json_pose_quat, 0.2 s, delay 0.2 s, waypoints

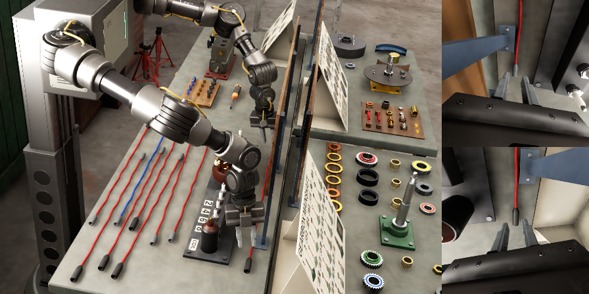R 634 -336 80, 18 -15 -97, 96 24 14, 28. L 635 240 82, 21 11 -97, -97 16 -20, 26. Base. Camera 706 -1589 1219, -11 83 -55, 98 18 7
{"right": {"position": [0.634, -0.336, 0.080], "rotation": [0.117, 0.618, 0.777, -0.006], "gripper": 0.028}, "left": {"position": [0.635, 0.240, 0.082], "rotation": [0.117, -0.646, 0.754, -0.029], "gripper": 0.026}, "base": [0.000, 0.000, 0.000]}

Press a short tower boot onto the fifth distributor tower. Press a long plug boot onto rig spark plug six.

{"right": {"position": [0.643, -0.341, 0.036], "gripper": 0.035}, "left": {"position": [0.643, 0.246, 0.038], "gripper": 0.029}}
